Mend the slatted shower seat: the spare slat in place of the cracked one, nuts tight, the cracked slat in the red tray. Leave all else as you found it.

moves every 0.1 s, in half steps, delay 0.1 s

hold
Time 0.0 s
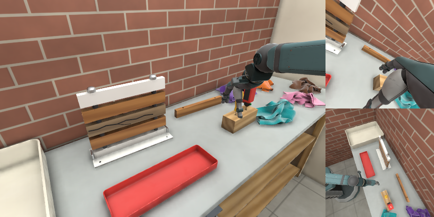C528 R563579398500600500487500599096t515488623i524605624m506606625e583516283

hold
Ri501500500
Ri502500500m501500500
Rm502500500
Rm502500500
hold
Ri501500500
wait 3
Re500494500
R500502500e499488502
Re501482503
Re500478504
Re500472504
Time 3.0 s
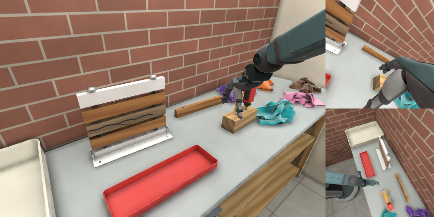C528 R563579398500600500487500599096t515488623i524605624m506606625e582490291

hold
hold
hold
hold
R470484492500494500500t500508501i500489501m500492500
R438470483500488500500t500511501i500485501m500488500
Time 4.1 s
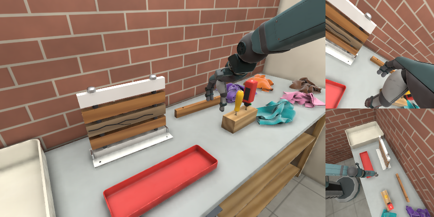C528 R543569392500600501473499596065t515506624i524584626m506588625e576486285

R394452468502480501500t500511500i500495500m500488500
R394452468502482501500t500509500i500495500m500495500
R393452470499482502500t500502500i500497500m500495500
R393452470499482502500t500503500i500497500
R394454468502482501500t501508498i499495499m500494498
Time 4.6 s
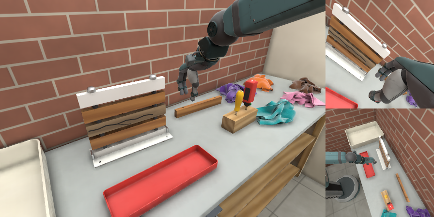C528 R517557385499600502457498590038t515521625i524572625m506574625e570485282

R395454469502482501500t500502500i500499500m500499500
R394452468502482501500
R394452468502482501500
R396454467502482501500i500501500
R406458471500484500500
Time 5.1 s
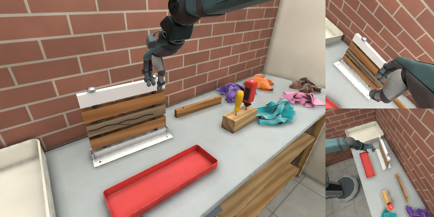C528 R490545377498600503443497582033t515523624i524570625m506571625e561488282

R419464476499488502500
R451478485
R481492493
hold
hold
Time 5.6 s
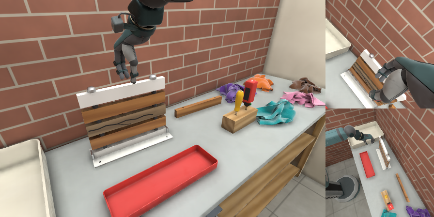C528 R474538373498600502436497577034t515523625i524571625m506571625e554492284

hold
hold
B504500496
B515500483
B531499465
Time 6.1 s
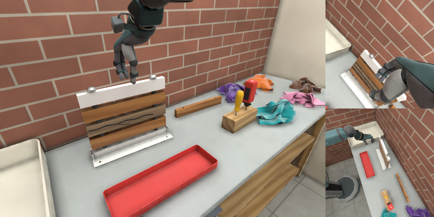C528 R474537373497600502436497577034t515523625i524571625m506571625e554492284

R498504508 B546498449
R500504509 B555497440
B557497439
B552497444
B541498456
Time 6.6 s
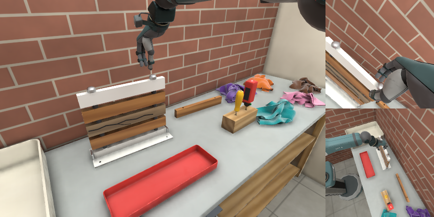C528 R487538410498600503451497587034t515523625i524571625m506571625e550492309

R501498496 B525499473
hold
R500496492502498501500
R500496494
hold
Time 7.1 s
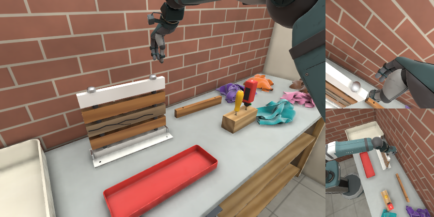C528 R495538428498600503458497591034t515523625i524571625m506571625e549492322

hold
hold
R501498498500500500500
hold
hold
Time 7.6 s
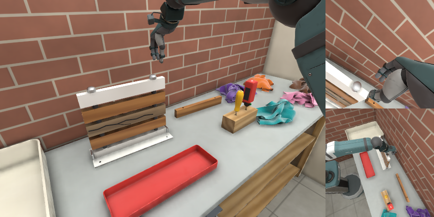C528 R495538428498600503458496590034t515523625i524571625m506571625e549492321

R502522499t500505500i500495500m500495500
R505546497
R504560499t500502500i500499500m500499500
R502560499t501511497i499496499m500495498
R502552499t500502500i500499500m500499500
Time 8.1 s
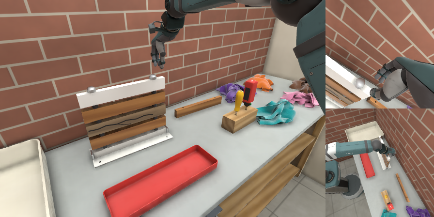C528 R496545427498600503458496591026t515527625i524567625m506567625e550492321

R502540499t500509498i500495499m500495499
R502522501t501513496i499492498m500493498
R500508500t499496501i500501501m500501501
Rt499491502i501504501m500504501
hold
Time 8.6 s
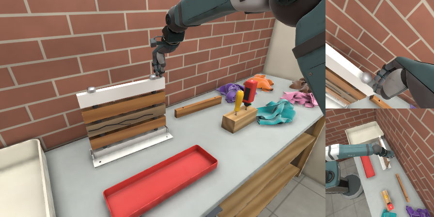C528 R496554427498600503458496591008t516539622i523561624m506561624e550492321

R499500498
R489500487500498500500
R476500473500494500500
R456498463500490500500
R442498463500488500500
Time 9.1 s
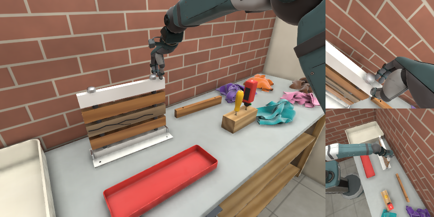C528 R494554425498600503456496590023t515528624i524566625m506566625e549491320

R434500469500488500500i500494499
R445500483500492500500i499494499
R478500506i500499500m501494499
R513500528500504500500m500498500
R542500536500510500500
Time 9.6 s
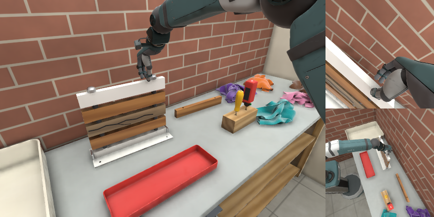C528 R482554420498600503450496586023t515528624i524565625m506566625e545492320

R559498535500512500500m500501500
R561498525500510500500
R552500514500508500500t495506499
R519502491500502500500
R489498472500496500500t500501500
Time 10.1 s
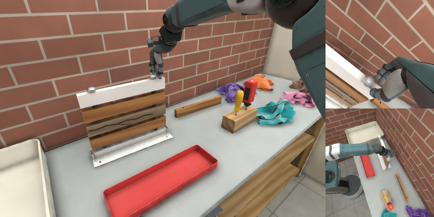C528 R494554427498600503457497590024t515527624i524565625m506566625e549492322

R460498464500490500500
R441500465500488500500i500499500
R436500470500488500500i500494499
R445500483500492500500i499494499
R478500506i500499500m500494499
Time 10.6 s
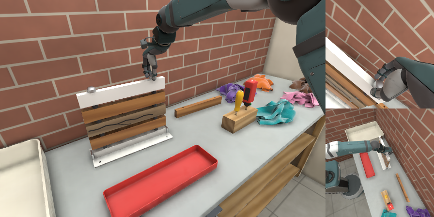C528 R485554420498600503451496587026t515528624i524567626m506570626e547491319

R511500528500504500500m500498500
R542500536500510500500i500501500
R559500535500512500500m500501500
R561498525500510500500
R552500514500508500500t494506499
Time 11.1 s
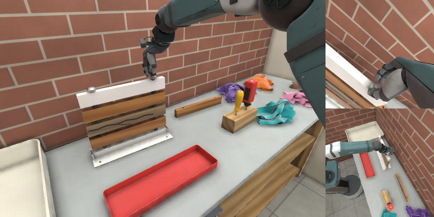C528 R488553425498600503454496589028t520523625i524566625m506565625e547493322

R519500491500502500500
R489500472500496500500t500501500
R460500464500490500500
R441500465500488500500
R436500470500488500500i500494499
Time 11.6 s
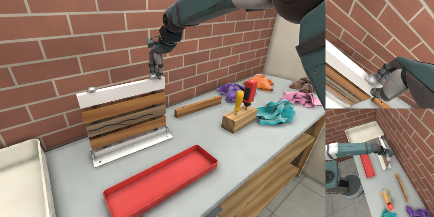C528 R492553423498600503455496589026t515528624i524571626m506566625e549491319

R447500483498490499500i500495499
R478500506498498499500i500499500m500495499
R511500528500504500500m500498500
R542500535500508500500
R559500533500512500500
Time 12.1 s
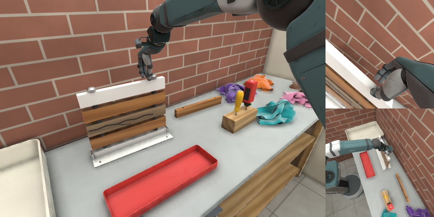C528 R483553422498600503451497587023t515528625i524566625m506565625e545493321

R561500525500512500500m500501500
R552500516502508501500t494505499
R519500491502502501500
R489498472500496500500t500501500
R458498464500490500500t501500500
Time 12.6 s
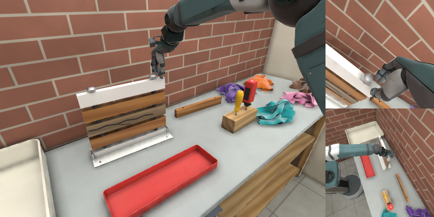C528 R495553426498600503457496590023t514528625i524566626m506566626e550492321

R441500465500488500500
R436502470498488499500i500494499
R447500483498492499500i500495499m500496499
R478500506i500499500
R512500526500504500500
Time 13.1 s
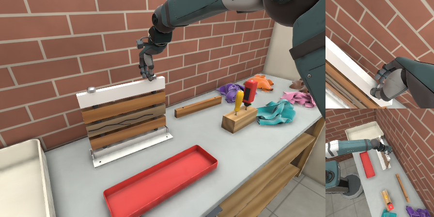C528 R483553420498600503450497587023t515528625i524565625m506567626e546492319

R542500535500508500500
R559500535500512500500
R561498525502510501500
R553500517502508501500t494505499
R530500504500504500500t498503499
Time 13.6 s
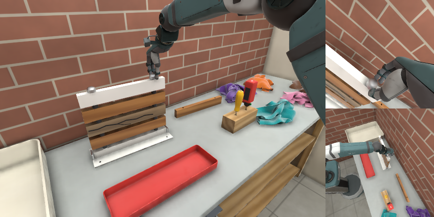C528 R492553426498600503456497590025t517525625i524565626m506565625e548493322

hold
hold
hold
R486500482500496500500
R467500462500492500500
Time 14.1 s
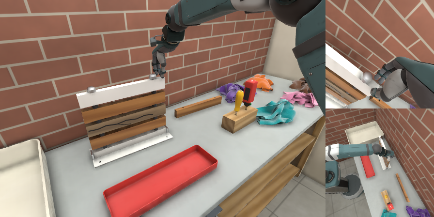C528 R496553427498600503458497590022t515528624i524565626m506565625e550492321

R438498454500488500500
R419500461500486500500
R434500482i500492498
R473500509i500498499
R533500540500508500500
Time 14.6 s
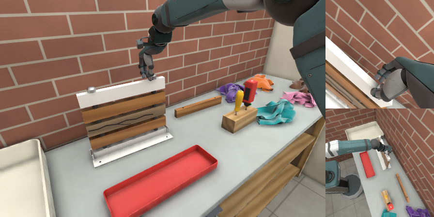C528 R482553420498600503450496586023t515528624i524566626m506567626e546492319

R571502551500514500500
R576498531500514500500
R559500510500510500500
R508500479500500500500
R458498455500490500500
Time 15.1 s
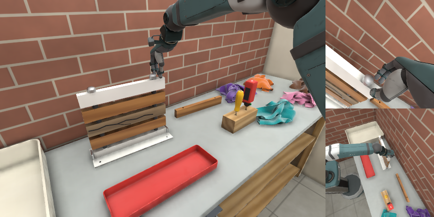C528 R495553427498600503457497590023t515527624i524565625m506565625e549492321

R425498455501484498500
R420502466500484500500
R450502493500492500500i500495499
R496498524500502500500i500499500
R549500547498512499500
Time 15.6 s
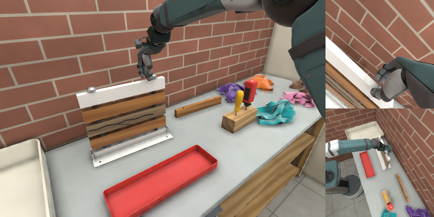C528 R482553420498600504449496586023t515528624i524565625m506566626e545492319

R579500545500516500500
R573498522502512501500
R544502500t494507499
R488502468500496500500t499502500
R441498451500488500500
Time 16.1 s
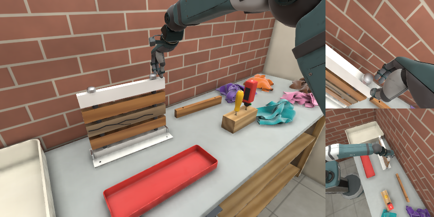C528 R495553427498600503457496590023t515528624i524565625m506565625e550492321

R424498460500486500500
R428500476498488499500
R466502503498496499500
R517500536500504500500
R565500549500512500500
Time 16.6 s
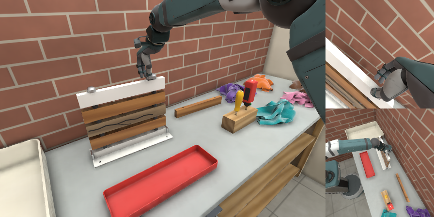C528 R482553420498600503450497586023t515528624i524566625m506566626e545493320

R583498539500516500500
R565500514
R523502486500502500500
R466500457500492500500
R428498451500484500500
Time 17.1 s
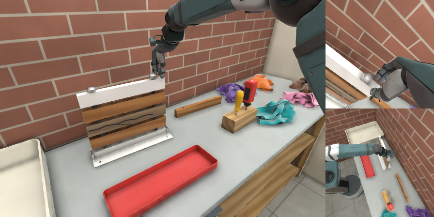C528 R495553426498600503457497590023t515528625i524566625m506565625e550491320

R422502466500484500500
R438500485500490500500i500494499m501497499
R487498517500500500500i500499500
R540500544500510500500
R575502545500514500500
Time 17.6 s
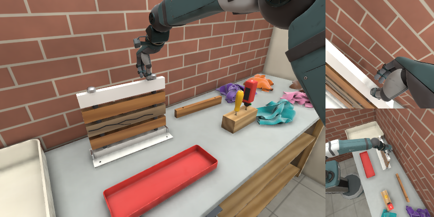C528 R482552421498600503450496586023t515528624i524565625m507566625e545493320

R579498528500514500500
R549500503500506500500t493507499
R501502473500498500500t498503499
R448498455500488500500t500501500
R421498455500484500500
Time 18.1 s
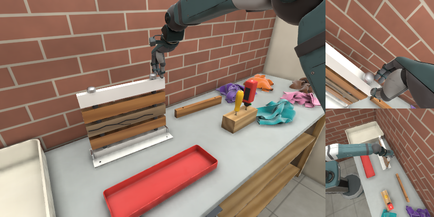C528 R494553425498600503456496590023t514528624i524566625m507566625e550491320

R426502474t501499500i500493499
R455502498500494500500
R514500533500504500500
R557500549500512500500
R579498538500514500500
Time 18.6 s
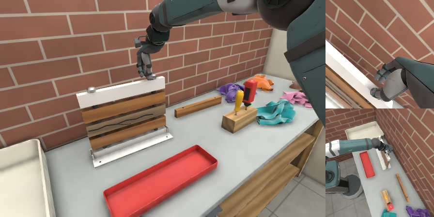C528 R483553422498600503451496587023t515528624i524565626m507566625e545493321

R575498523500512500500t496506499
R547502511500508500500
Rt500502500
hold
hold
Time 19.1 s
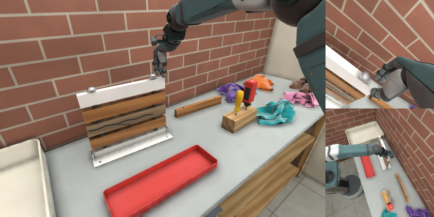C528 R497553428498600503458496591023t515528624i524565626m507566625e550492321

Rt500494500i500506500m500505500
R502498501t500492500i500508500m500508500
hold
Rt500496500
R500500500
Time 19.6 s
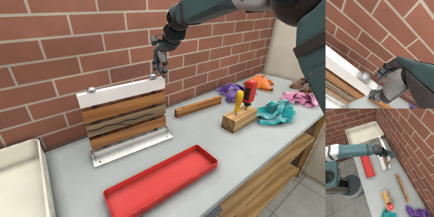C528 R497553428498600503458496591036t515522624i524572626m507573625e550492321

hold
R496500499
R484500491500496500500
R469500485500494500500
R458498480500492500500
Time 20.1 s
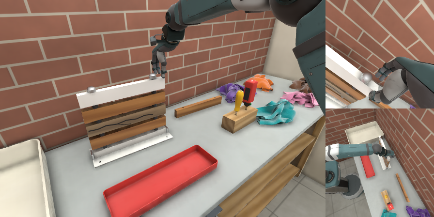C528 R495553427498600503457496590039t515520624i524573626m507574625e550492321

R460498481500492500500
R475498487
hold
hold
hold
Rt500506500i500494500m500495500
